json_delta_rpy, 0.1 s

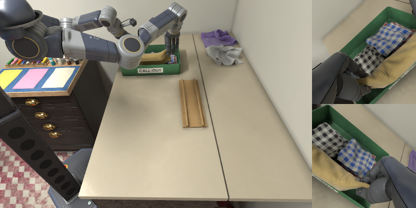R 645 -248 125, -18 -7 -98, 65 74 -17, 0, tips 16 36 125, 19 51 126, 4 49 126, -12 47 121, -27 49 109. L 515 -103 125, -8 -20 -98, -87 -47 16, 2, tips 12 -34 125, 23 -49 125, 3 -52 126, -12 -47 122, -28 -49 109. Base. Camera -23 -877 641, 47 54 -70, 71 -70 -7

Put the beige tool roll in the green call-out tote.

{"right": {"position": {"x": 0.9, "y": 1.4, "z": -3.1}}, "left": {"position": {"x": 0.9, "y": 0.9, "z": -3.1}, "grip": 0.00}}
